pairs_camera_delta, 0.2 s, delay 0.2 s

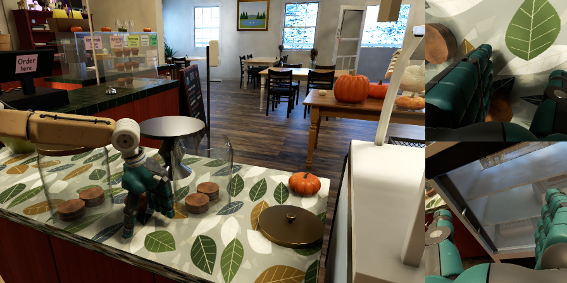R 358 428 156, 28 -18 94, 88 43 -18, 156, tips 0 -96 181, 43 93 184, 14 93 184, -14 93 184, -43 93 184. L -179 206 905, 19 84 50, -60 51 -62, 101, tips 0 109 173, 43 -18 196, 14 -18 196, -14 -18 196, -43 -18 196. Camera 569, 0 -94 -35

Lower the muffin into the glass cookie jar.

R: position x=+0 y=+0 z=+0 rotation rx=+0.1 ry=+0.0 rz=+0.0 | L: position x=+0 y=-12 z=-4 rotation rx=+0.1 ry=-0.1 rz=+0.0 grip=-1 thumb thumb_x=+0 thumb_y=+0 thumb_z=+0 index index_x=+0 index_y=+3 index_z=+0 middle middle_x=+0 middle_y=-1 middle_z=+0 ring ring_x=+0 ring_y=-1 ring_z=+0 little little_x=+0 little_y=+3 little_z=+0
